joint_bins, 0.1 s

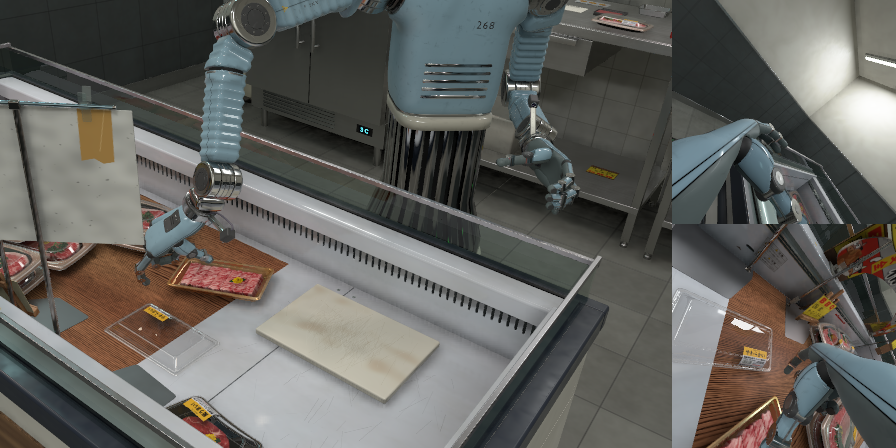R joints 57 73 -118 68 -100 47 -79, 303 -603 77, -37 32 -87, 1 -94 -35, 73, tips 16 22 126, 16 155 127, 7 68 82, -10 63 71, -21 61 62. L joints -28 14 -19 128 35 -8 59, 385 63 311, 37 -93 -3, -93 -37 3, 108, tips 16 -23 126, 25 -155 127, 7 -155 127, -11 -156 122, -28 -156 103. Torso joints 461. Camera 1471 -508 865, -85 16 -50, 16 99 6

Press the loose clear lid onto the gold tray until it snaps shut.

123 130 134 121 141 117 102 171 127 128 128 128 128 128 128 128 128 128 128 128 128 128 128 128 128 128 128 128 128 128 255 128 128 128 128 128 128 128 128 128 128 128 128 128 128 128 128
